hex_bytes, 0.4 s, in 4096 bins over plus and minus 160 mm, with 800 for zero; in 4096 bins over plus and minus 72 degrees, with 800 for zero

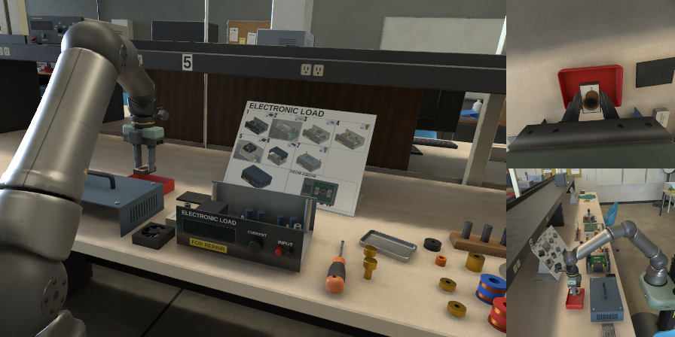R -305 310 944, 0 100 0, 93 0 -37, 35. Base. Camera 388, 2 30 95, 100 -6 0

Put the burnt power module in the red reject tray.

8058149A27FF807807C5A800800800
